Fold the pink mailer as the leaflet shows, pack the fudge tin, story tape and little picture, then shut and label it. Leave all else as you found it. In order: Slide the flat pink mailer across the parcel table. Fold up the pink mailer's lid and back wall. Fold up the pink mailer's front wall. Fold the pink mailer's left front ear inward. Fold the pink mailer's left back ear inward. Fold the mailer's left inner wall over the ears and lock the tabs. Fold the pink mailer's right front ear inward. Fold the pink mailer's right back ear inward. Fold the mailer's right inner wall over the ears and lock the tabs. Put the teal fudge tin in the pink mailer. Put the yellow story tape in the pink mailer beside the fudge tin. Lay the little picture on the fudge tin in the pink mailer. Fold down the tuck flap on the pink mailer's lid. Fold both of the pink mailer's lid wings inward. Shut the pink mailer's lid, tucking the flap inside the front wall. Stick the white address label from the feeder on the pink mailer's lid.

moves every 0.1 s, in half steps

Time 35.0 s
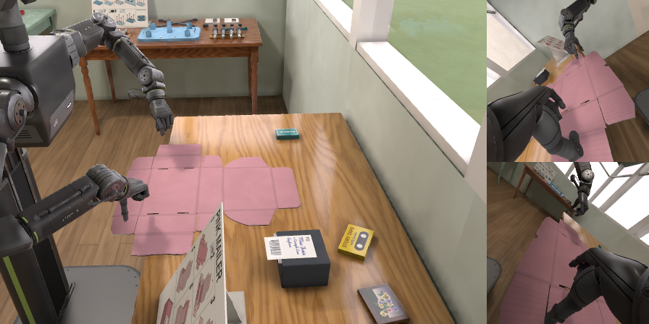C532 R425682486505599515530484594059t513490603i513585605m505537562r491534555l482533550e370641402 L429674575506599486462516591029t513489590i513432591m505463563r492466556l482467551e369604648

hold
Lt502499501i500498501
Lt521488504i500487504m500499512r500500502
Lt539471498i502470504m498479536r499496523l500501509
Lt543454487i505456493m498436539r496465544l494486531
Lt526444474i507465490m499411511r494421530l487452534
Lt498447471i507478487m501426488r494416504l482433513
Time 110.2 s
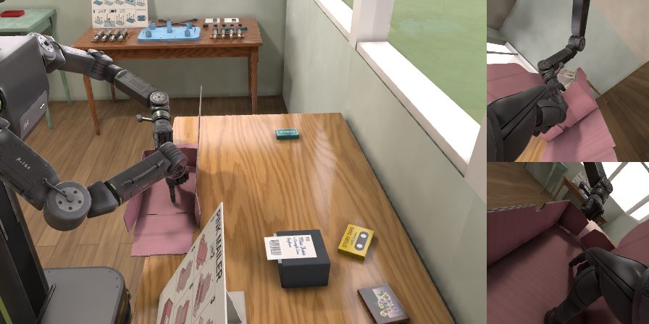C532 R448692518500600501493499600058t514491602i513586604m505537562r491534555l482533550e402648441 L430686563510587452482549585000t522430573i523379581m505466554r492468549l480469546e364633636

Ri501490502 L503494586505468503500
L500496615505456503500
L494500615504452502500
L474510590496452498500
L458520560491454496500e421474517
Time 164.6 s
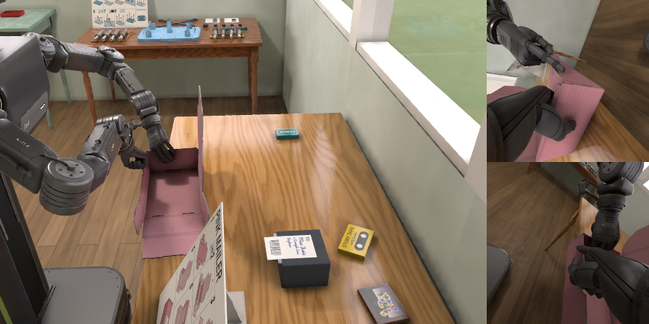C532 R417679518495598481532520593000t522570573i523620582m504534554r491532549l480531546e410626430 L438684551549587501497500600003t513466602i518450605m504451604r490446601l476452592e375629633

Lt504473485i499524488m500511494r500502500l501503499
hold
Lt504471483i498525487m501511494r500502500l502503499
hold
Lt504470482i499525486m502512494r500503500
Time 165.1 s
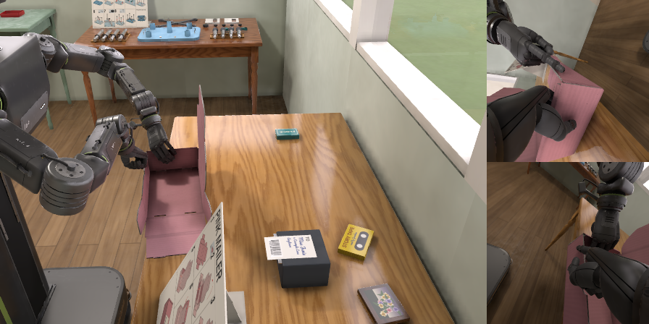C532 R417679518495598481532520593000t522570573i522620582m504534554r491532549l480531546e410626430 L438684551549587501497500600003t513466602i518451605m503451604r490449601l477454592e375629633

R496498498 Lt504469481i498526486l501502499
R489488495500498500500
R485474486500496500500 Lt504468480i498527485m500512493r500503499
R499448471498494499500
R525430457496490500500
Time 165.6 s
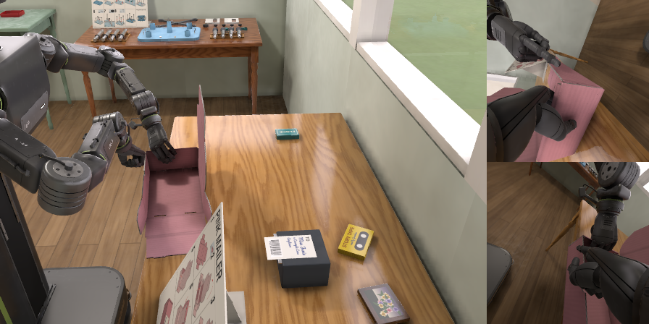C532 R415676517495598481531520593000t522570573i522620582m504534554r491532549l480531546e409624428 L438684551549587501497500600003t513467602i518451605m505452604r490452600l477454591e375629633

R563436448490484502500
R596456449487478505500
R615474451482472505500
R623482453482470505500e522452519
R624488455482470505500e527448531
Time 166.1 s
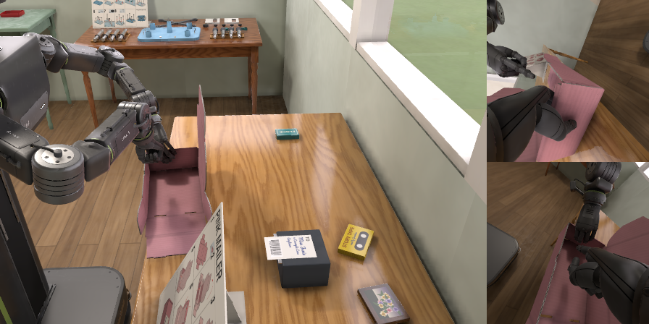C532 R431666506497596472517528594000t522570573i522620582m504534554r491532549l480531546e411614426 L438684551549587502497500600003t513467602i518451605m505452604r489452600l477454591e375629633

R619500455483472503500e531444542
R594530466486476502500e525472541
R565564476491484500500 Lm499513493r501502500l502502499
R533592487
R512602494496496498500
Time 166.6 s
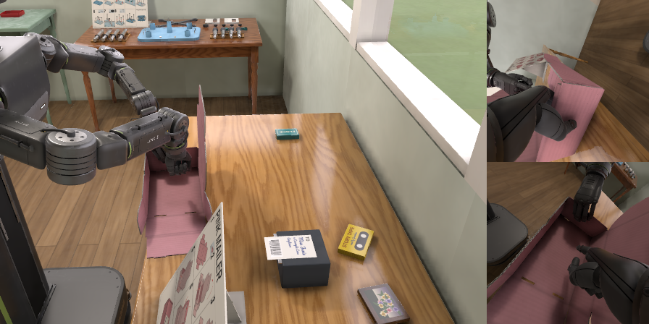C532 R453674498499593462500538593000t522570573i522620582m504534554r491532549l480531546e415610433 L438684551549587501497500600003t514467602i518451605m506452604r490452601l478454591e375629633

R501590498 Lt503468481i498526485m498513492r500503499l501501500
R496570500
R496550500501500498500
R496538500
R497524501
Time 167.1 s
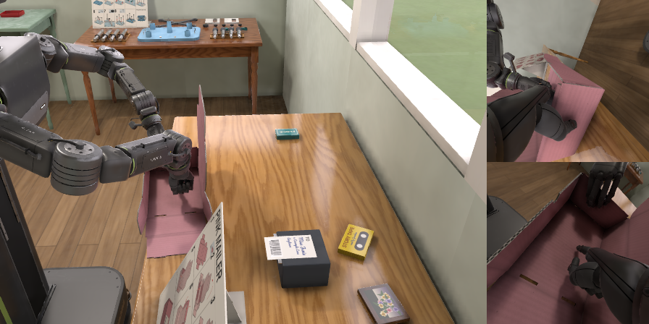C532 R453688498500592462499538592000t522570573i522620582m504534554r491532549l480531546e415618435 L438684551549587501497500600003t513467602i518452605m507452604r490453601l478454592e375629633

hold
hold
Lt504468481m497514492
hold
hold
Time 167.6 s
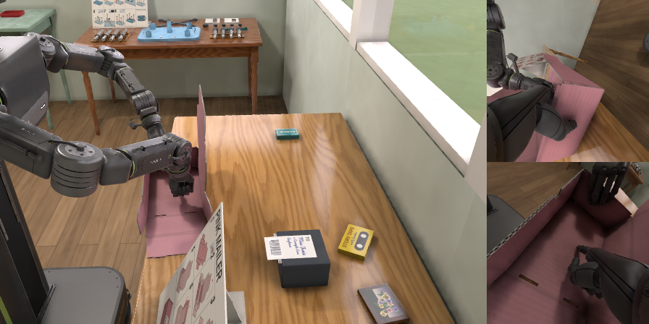C532 R453690498500593462500538593000t522570573i522620582m504534554r491532549l480531546e415619435 L438684551549587502497500600003t513467602i518452605m505452604r490453601l478454592e375629633

Rt501499500l499500500 L500506500t502474487i499520490m499511493
L500512500t501482492i499516493m500509495r500501500
L500516500t501488496i500512495m501506496r500500501l501500500
Rl499500500 L500520500t502491497i500510496m502504498
Rt501500499 L499526502t502493498i499508497m501503499l500499500
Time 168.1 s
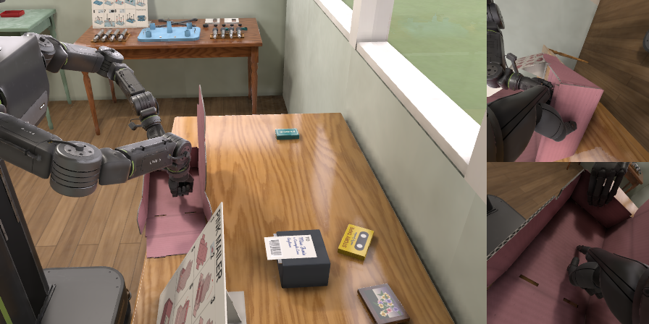C532 R453690498500593462500538593000t523569573i522620582m504534554r491532549l479531546e415619436 L438685551550587501497500600004t512469603i518452605m504453603r490453601l479454592e375630632

L499528502t502494498i499506498m500501500l498499500
Rl499499500 L499526502t502495498
L499522502t502496499i500505498m500501500
Rt501500499 L498522504m500500501
Rl499500500 L498522504i500505498
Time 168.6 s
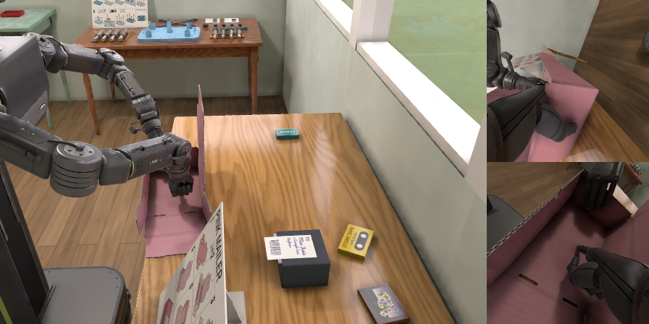C532 R453690498500593462500538593000t524569572i522620582m504534554r491532549l478530546e415619436 L437688551549587501497500600006t512471604i518453604m504452604r490453602l477453592e375631632

L500524504i500502500
Rl499500500 L500524504i500503500
Rt500500499l499500500 L502526505
L502528505i500503499
Rl499500500 L502528505
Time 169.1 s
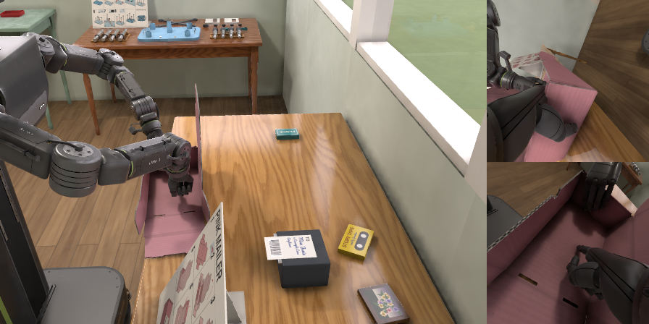C532 R453690498500593463500537593000t524569571i523621582m504534554r491532549l476530546e415619436 L437689550548587502497500600007t512472604i518453605m504452604r490453602l476453592e376632631

Rt500500499 L504530506t501494498
R502502501l499500500 L504530506
hold
hold
hold
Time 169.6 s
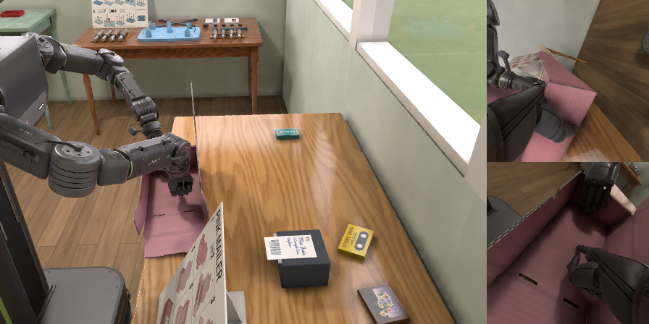C532 R453689498500593463500537593000t524569570i523621581m504534554r491532549l476530546e415619435 L437690550548588502496500600007t511472604i518453605m504452604r490453602l476453592e376632631

L505516507
L505504509
L505494507
L504486506
R494500499498504499500 L504484506498506495500
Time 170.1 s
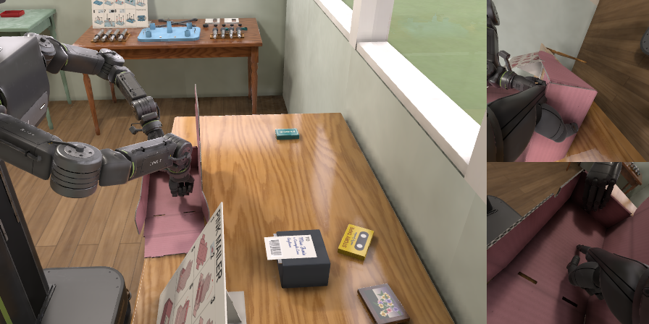C532 R453690498500593463499537593000t524569570i524621581m504534554r491532549l476530546e415619435 L437689551548588503496499600007t513472604i518452605m504452604r490453602l476453592e376631632

R487498498498508499500 L502486505498508495500
R484498497498510499500 L501490503498512495500t499494499
R482500496498510499500 L502496501499512497500
R484500497500510500500 L504498500501512498500
R484500497500510500500 L504498500500510500500m500501500
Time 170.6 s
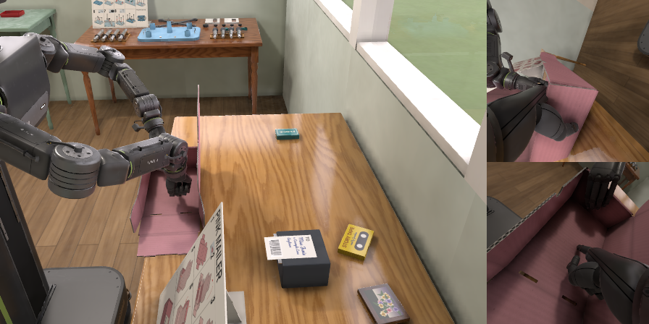C532 R451690498498592462504538592000t524569570i523621581m504534554r491532549l476530546e414618433 L438688552550587499502500600007t513472604i518452605m504452605r490453602l476453592e376629632

R488500497500508500500 L502498501500508500500i500504499
Lt499494498
Lt498493498
Lm500502500
hold
Li499505499
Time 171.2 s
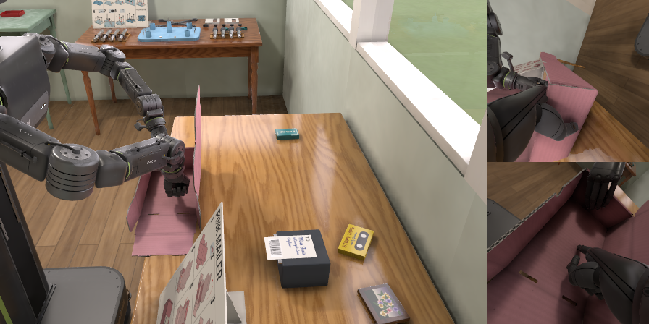C532 R449690498497593462508538592000t524569570i522621581m504534554r491532549l476530546e414618432 L439688552549587497506500600006t513471604i518452605m503453605r490453602l476453592e377628632

Rt498501503l502500500 L497498496t499497499i500502499m500501499
L497496496t501500500i500500499m500500499
Rt498501503 L497494496t500501500i500499500m500499500r500499500l500499500
Rl502501500 L498492495t500501500i500498500m500497500r500498500l500498500
L498492495t499502499i500497500m500497500r500497500l500497500
Rl502501500 L498492495t500502500i500497500m500496500r500496500l500496500
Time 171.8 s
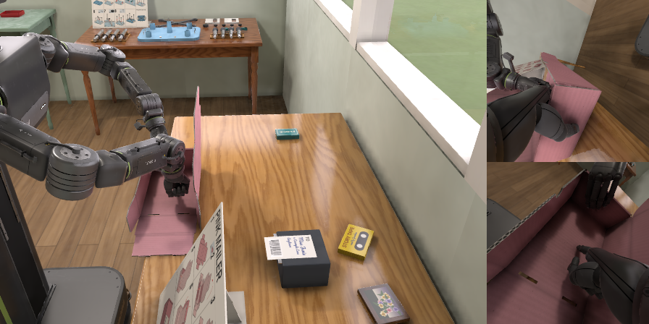C532 R449690498497593462508538592000t522570573i522620582m504534554r491532549l479531546e414618432 L439687551549587497507500600011t513474605i518450605m503451605r490451602l476451592e377628632

L495478496499496506500t499508500i500491500m500491500r500490500l500491500
L495452497499490521500e517472502
L494428499500484533500t500505500l500491500e524462501
L496414500498482541500t500501500
R498484499 L496414500499482544500
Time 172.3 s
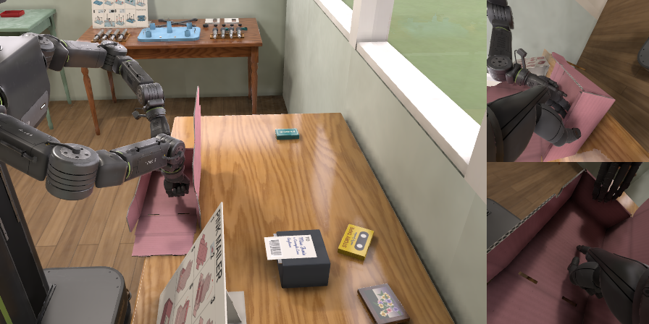C532 R449690498497593462508538592000t522570573i522620582m504534554r491532549l480531546e414618432 L438677551536593500499501600027t513481604i518442605m503442605r490441602l476440592e380623633

R496456498 L496418503498482546500
R494424490 L496426505498484546500
R487400476 L497432505498486546500
R477390456 L496446505497490539500
R463388438503502499500 L497466501
